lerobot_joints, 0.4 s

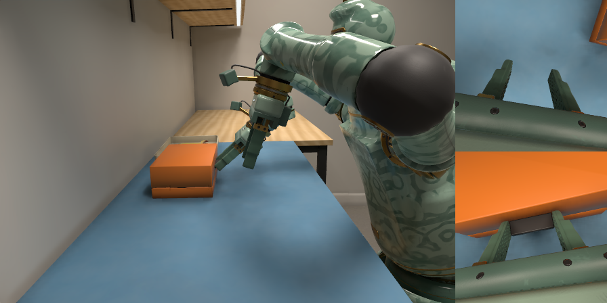R joints 147 14 -112 124 -147 91 -92, 579 -16 837, 75 5 -66, 7 -100 0, 60. L joints 153 59 -95 130 -114 116 -143, 492 236 917, 32 3 -95, 7 -100 -1, 53. Torso joints 70. Base. Camera 467 865 1087, 10 -96 -24, -99 -10 -3
{"right_j1.pos": 147.2, "right_j2.pos": 13.6, "right_j3.pos": -112.0, "right_j4.pos": 124.4, "right_j5.pos": -146.6, "right_j6.pos": 91.0, "right_j7.pos": -92.4, "right_grip.pos": 54, "left_j1.pos": 153.3, "left_j2.pos": 58.6, "left_j3.pos": -94.6, "left_j4.pos": 130.2, "left_j5.pos": -113.6, "left_j6.pos": 115.9, "left_j7.pos": -143.4, "left_grip.pos": 48, "t1.pos": 70.1, "forward.pos": 0.0, "left.pos": 0.0, "turn_left.pos": 0.0}

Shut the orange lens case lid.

{"right_j1.pos": 147.1, "right_j2.pos": 13.8, "right_j3.pos": -111.7, "right_j4.pos": 124.3, "right_j5.pos": -146.1, "right_j6.pos": 90.7, "right_j7.pos": -92.7, "right_grip.pos": 69, "left_j1.pos": 153.4, "left_j2.pos": 58.6, "left_j3.pos": -94.6, "left_j4.pos": 130.2, "left_j5.pos": -113.6, "left_j6.pos": 115.9, "left_j7.pos": -143.4, "left_grip.pos": 48, "t1.pos": 69.9, "forward.pos": 0.0, "left.pos": 0.2, "turn_left.pos": 0.0}
